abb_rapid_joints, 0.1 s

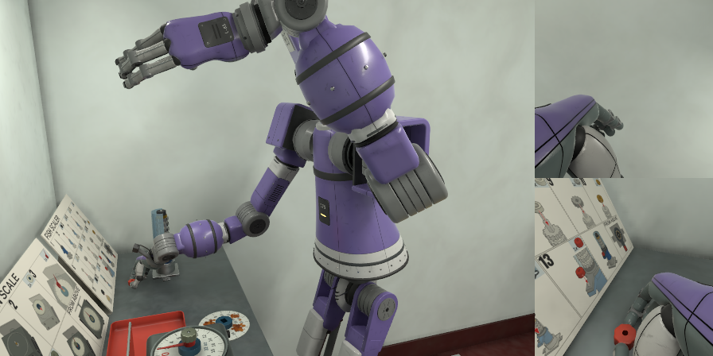R joints 29 16 -5 66 -28 -65 116, 527 -406 -2, 51 -5 -86, -10 -100 0, 11, tips 18 28 107, 18 64 108, 7 44 70, -10 40 62. L joints 98 56 -31 91 -95 77 -101, 507 246 677, 32 -86 -40, -93 -36 3, 96, tips 15 12 123, 21 -106 124, 4 -106 125, -13 -107 122. Torso joints 530. Base. Camera 629 865 648, -42 -88 -24, -90 43 -1
T_ROB_R: MoveAbsJ [29.1,15.5,-5.0,66.2,-27.6,-64.9,116.4], vmax, fine, tool0;
T_ROB_R: g_MoveTo 11.0;
T_ROB_R: Set_thumb [17.9,27.7,106.7];
T_ROB_R: Set_index [17.7,63.8,107.8];
T_ROB_R: Set_middle [6.5,43.5,70.0];
T_ROB_R: Set_ring [-9.7,40.4,61.8];
T_ROB_L: MoveAbsJ [97.5,56.0,-30.5,91.1,-94.7,77.5,-100.8], vmax, fine, tool0;
T_ROB_L: g_MoveTo 96.0;
T_ROB_L: Set_thumb [15.1,12.0,123.1];
T_ROB_L: Set_index [21.1,-105.7,124.2];
T_ROB_L: Set_middle [4.0,-106.2,125.3];
T_ROB_L: Set_ring [-12.6,-106.9,121.5];
Set_torso [529.9];
Set_base [0.0,0.0,0.0];

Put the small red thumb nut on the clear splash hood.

T_ROB_R: g_MoveTo 0.0;
T_ROB_R: Set_thumb [17.5,32.9,104.0];
T_ROB_R: Set_index [18.9,56.6,104.6];
T_ROB_R: Set_middle [6.5,43.5,67.0];
T_ROB_R: Set_ring [-9.7,40.4,58.8];
